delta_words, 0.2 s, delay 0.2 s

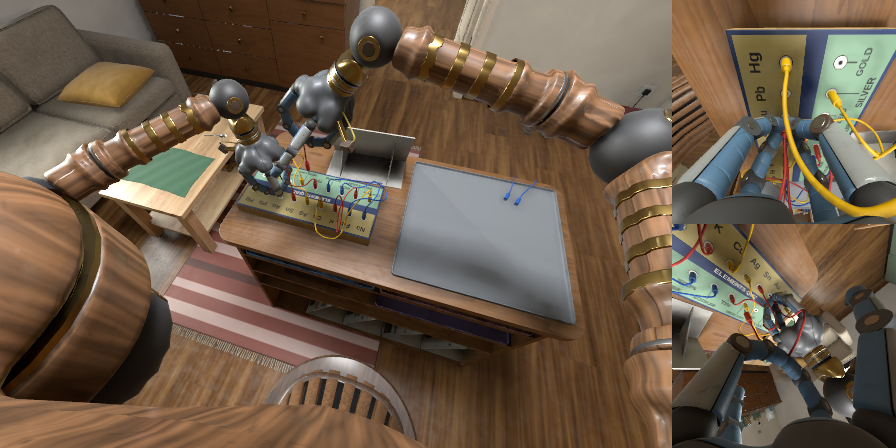R -91 440 536, -54 82 18, -78 -57 25, 0, tips 0 -7 162, 115 0 177, 0 8 162, -116 0 177. L -175 642 552, 21 98 -7, -44 16 89, 5, tips 0 12 178, 10 0 178, 1 -12 179, -15 1 179. Base. Camera 724, 0 83 55, 100 0 0

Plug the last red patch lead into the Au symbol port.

R right 2 down 1 away 1 tipaway 0t500504497i501500500m500492494r500500500 L right 1 down 1 away 2 tipaway 0 close 5t500481487i473500481m499531479r530499480 B500500500
